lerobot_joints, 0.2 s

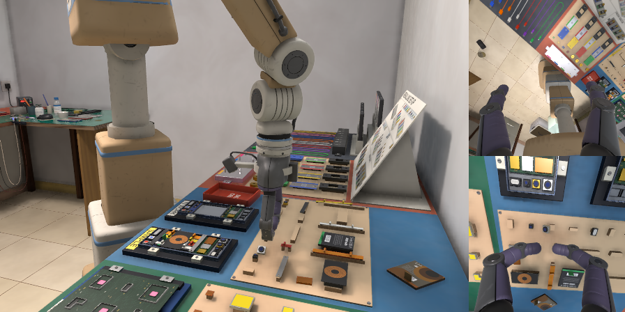R joints -19 74 -30 92 -40 -17 37, 145 -528 843, 0 0 -100, 65 76 0, 16, tips 0 -17 130, 0 16 131. L joints 133 1 -116 81 -73 46 -103, 397 99 1287, 0 0 -100, 0 -100 0, 126, tips 0 75 146, 0 -74 147. Torso joints 685. Base. Camera -168 -1044 1145, 41 88 -26, 91 -42 0
{"right_j1.pos": -19.3, "right_j2.pos": 73.6, "right_j3.pos": -30.0, "right_j4.pos": 92.2, "right_j5.pos": -40.1, "right_j6.pos": -17.1, "right_j7.pos": 36.6, "right_grip.pos": 13, "right_thumb_x.pos": 0.0, "right_thumb_y.pos": -16.7, "right_thumb_z.pos": 130.3, "right_index_x.pos": 0.0, "right_index_y.pos": 15.7, "right_index_z.pos": 130.9, "left_j1.pos": 133.4, "left_j2.pos": 1.3, "left_j3.pos": -116.0, "left_j4.pos": 81.2, "left_j5.pos": -73.3, "left_j6.pos": 46.5, "left_j7.pos": -103.3, "left_grip.pos": 100, "left_thumb_x.pos": 0.0, "left_thumb_y.pos": 74.6, "left_thumb_z.pos": 146.0, "left_index_x.pos": 0.0, "left_index_y.pos": -74.0, "left_index_z.pos": 146.6, "t1.pos": 685.3, "forward.pos": 0.0, "left.pos": 0.0, "turn_left.pos": 0.0}

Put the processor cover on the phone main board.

{"right_j1.pos": -17.4, "right_j2.pos": 74.2, "right_j3.pos": -30.1, "right_j4.pos": 81.7, "right_j5.pos": -40.4, "right_j6.pos": -8.8, "right_j7.pos": 29.8, "right_grip.pos": 13, "right_thumb_x.pos": 0.0, "right_thumb_y.pos": -16.8, "right_thumb_z.pos": 130.3, "right_index_x.pos": 0.0, "right_index_y.pos": 15.2, "right_index_z.pos": 130.9, "left_j1.pos": 133.4, "left_j2.pos": 1.2, "left_j3.pos": -116.0, "left_j4.pos": 81.2, "left_j5.pos": -73.3, "left_j6.pos": 46.5, "left_j7.pos": -103.3, "left_grip.pos": 100, "left_thumb_x.pos": 0.0, "left_thumb_y.pos": 74.6, "left_thumb_z.pos": 146.0, "left_index_x.pos": 0.0, "left_index_y.pos": -74.0, "left_index_z.pos": 146.6, "t1.pos": 685.3, "forward.pos": 0.1, "left.pos": 0.0, "turn_left.pos": 0.0}
